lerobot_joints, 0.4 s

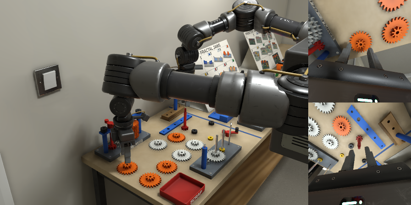R joints 103 10 -116 78 -69 18 -78, 591 -122 935, -1 0 -100, 84 -54 0, 30. L joints 95 23 -119 78 -65 10 24, 595 244 856, 0 0 -100, -85 53 0, 45. Torso joints 733. Base. Camera -69 867 1487, 58 -69 -42, -77 -64 -2
{"right_j1.pos": 102.9, "right_j2.pos": 9.6, "right_j3.pos": -116.4, "right_j4.pos": 78.2, "right_j5.pos": -68.8, "right_j6.pos": 17.5, "right_j7.pos": -78.4, "right_grip.pos": 27, "left_j1.pos": 95.0, "left_j2.pos": 23.2, "left_j3.pos": -118.8, "left_j4.pos": 78.4, "left_j5.pos": -64.6, "left_j6.pos": 9.8, "left_j7.pos": 24.3, "left_grip.pos": 41, "t1.pos": 732.5, "forward.pos": 0.0, "left.pos": 0.0, "turn_left.pos": 0.0}

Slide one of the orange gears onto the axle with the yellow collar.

{"right_j1.pos": 102.9, "right_j2.pos": 9.6, "right_j3.pos": -116.4, "right_j4.pos": 78.2, "right_j5.pos": -68.8, "right_j6.pos": 17.5, "right_j7.pos": -78.4, "right_grip.pos": 27, "left_j1.pos": 93.8, "left_j2.pos": 23.8, "left_j3.pos": -116.5, "left_j4.pos": 78.5, "left_j5.pos": -66.2, "left_j6.pos": 8.3, "left_j7.pos": 34.1, "left_grip.pos": 41, "t1.pos": 732.5, "forward.pos": 0.0, "left.pos": 0.0, "turn_left.pos": 0.0}
